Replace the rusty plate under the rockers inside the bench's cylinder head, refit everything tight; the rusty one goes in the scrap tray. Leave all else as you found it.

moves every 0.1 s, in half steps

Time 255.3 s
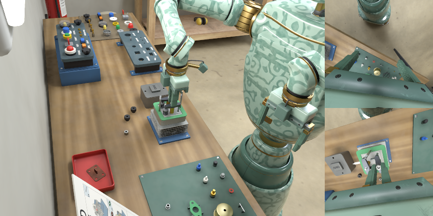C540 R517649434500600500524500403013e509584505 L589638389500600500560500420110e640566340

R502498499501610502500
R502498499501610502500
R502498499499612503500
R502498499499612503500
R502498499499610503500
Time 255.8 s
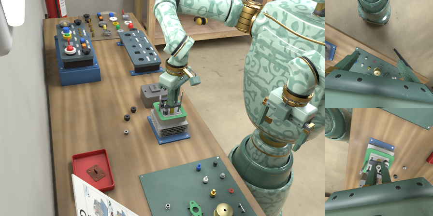C540 R517649434500600500430500428013e509588506 L589638389500600500560500420110e640566340

R501498497499610503500
R501498497499612503500
R501498497499612503500
R499498496499612503500
R499498496499610503500
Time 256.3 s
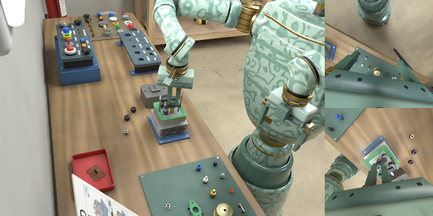C540 R517650435501600500402500520013e508592506 L589638389500600500560500420110e640566340

R499498496499610503500
R499498496499612503500
R498498497498612504500
R498498497498610504500
R498498497501610504500
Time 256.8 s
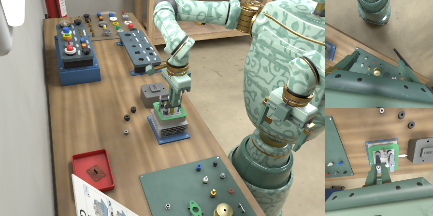C540 R518650434501600500465500594013e508597506 L589638389500600500560500420110e640566340

R498498497501612504500
R498498497499612503500
R498498497499612503500
R498498497499612503500
R499498498499610503500
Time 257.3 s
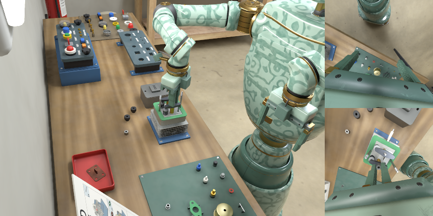C540 R518650434501600500561500580013e508603505 L589638389500600500560500420110e640566340

R499498498499610503500
R499498498499610503500
R499498498499604503500
R500498500501568502500
hold
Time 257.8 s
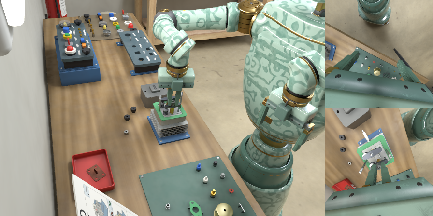C540 R517650434500600500600500504013e508609504 L589638389500600500560500420110e640566340

hold
hold
R500498500500500500511
hold
hold
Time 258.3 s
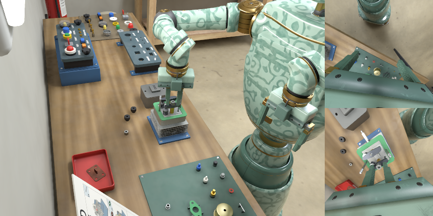C540 R517649434500600500600500502024e508609504 L589638389500600500560500420110e640566340

hold
R503500501500476500500
R503498501500432500500
R501498502500400500500
R500498500500390500500
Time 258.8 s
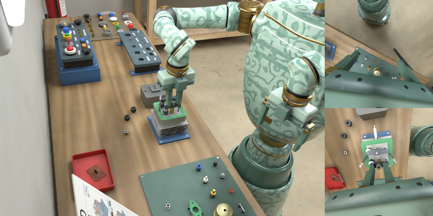C540 R517649434500600500586500551024e508606505 L589638389500600500560500420110e640566340

R500500500499390498500
R500498500501390497500
R499498503502390499500
R501498502500388500500
R501498502499388498500
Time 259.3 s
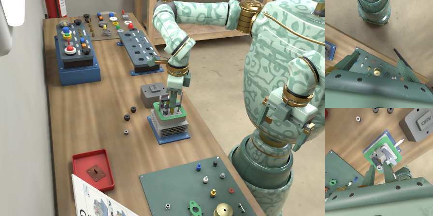C540 R517649434500600500503500600024e508599506 L589638389500600500560500420110e640566340

R500498500499390498500
R500500500499390498500
R500500500500388500500
R501498502502388499500
R501498502502390499500
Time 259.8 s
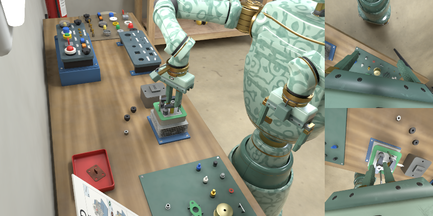C540 R517649434500600500417500556024e508594506 L589638389500600500560500420110e640566340

R500498500499390498500
R500498500499390498500
R501498502501388497500
R501498502502388499500
R501500502499390498500
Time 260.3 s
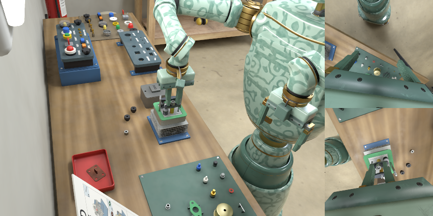C540 R517649434500600500408500460024e508589506 L589638389500600500560500420110e640566340

R500498500499390498500
R500498500499388498500
R500498500500388500500
R503500501502390499500
R501498502502390499500
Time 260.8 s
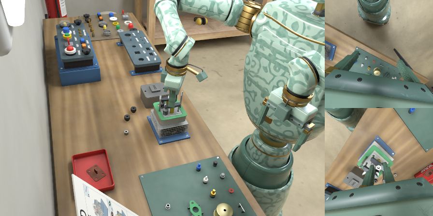C540 R517649434500600500484500401024e509585505 L589638389500600500560500420110e640566340

R500498500501388497500
R500498500499388498500
R501500502499414498500
R501500502500456500500
hold
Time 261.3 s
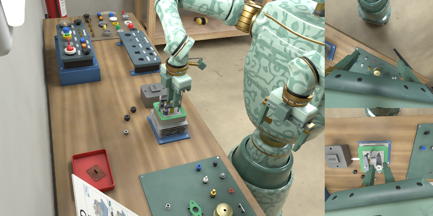C540 R517649434500600500552500415024e510582505 L589638389500600500560500420110e640566340

hold
R500498500500500500476
hold
hold
hold
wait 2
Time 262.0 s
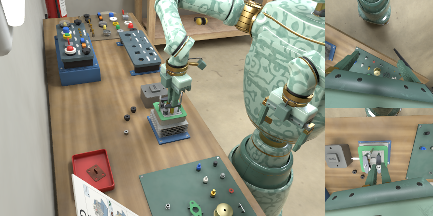C540 R517649434500600500552500415013e510582505 L589638389500600500560500420110e640566340

R501500502500548500500
R501500502501594502500
R503500501501612502500
R502500499501614502500
R502500499499614503500
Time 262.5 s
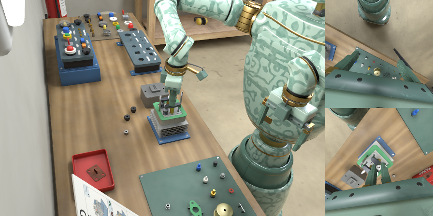C540 R517649434501600500471500404013e509585505 L589638389500600500560500420110e640566340

R502500499499614503500
R502500499499614503500
R501500497499614503500
R501500497499614503500
R501500497498614501500
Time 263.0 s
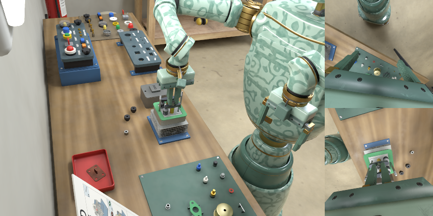C540 R517649435500600500403500476013e508589506 L589638389500600500560500420110e640566340

R501500497498616501500
R499500496499616503500
R499500496499614503500
R499500496499614503500
R499500496499614503500
